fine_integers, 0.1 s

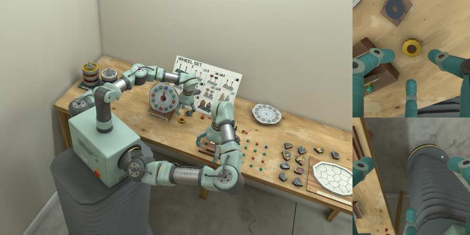R 353 -333 311, 0 1 -100, -99 17 0, 110, tips 0 -63 147, 54 31 147, -54 31 147. L 622 66 88, 1 5 -100, 34 -94 -4, 54, tips 0 35 147, 30 -17 147, -30 -17 147. Base. Camera -492 -802 1409, 55 46 -70, 70 -71 10
35275,-33340,31108,-20220,23998,91,10968,0,-6306,14685,5443,3142,14672,-5433,3113,14668,62223,6557,8806,-30478,-5277,-314,5400,0,3526,14687,3025,-1722,14699,-3027,-1743,14669,0,0,0

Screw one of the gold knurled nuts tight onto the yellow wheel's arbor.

35262,-33403,31093,-20215,24000,87,11002,0,-6412,14680,5515,3175,14658,-5463,3181,14658,62138,6544,4667,-30742,-4088,-353,5431,0,3523,14692,3060,-1734,14706,-2984,-1780,14676,2,-3,-3
